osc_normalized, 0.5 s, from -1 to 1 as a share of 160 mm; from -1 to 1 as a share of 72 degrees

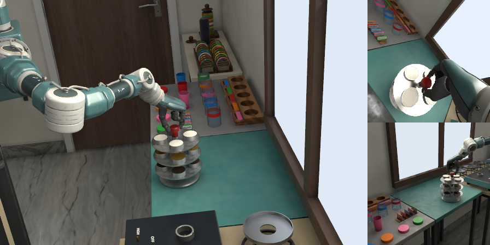R 518 -258 1001, 0 0 -100, 99 11 0, 17, tips 15 25 124, 16 68 125, 7 45 63, -10 43 56, -22 41 51. Base. Camera 125 -1631 1745, 26 85 -46, 94 -34 -9

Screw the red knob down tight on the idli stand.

[-0.001, -0.001, 0.003, 0.001, -0.001, -0.576, 0.96, 0.000, 0.000, 0.000, 0.000, 0.000, 0.000, 0.000, 0.000, 0.000, 0.000, 0.000, 0.000, 0.000, 0.000, 0.000, 0.000, 0.000, 0.000]
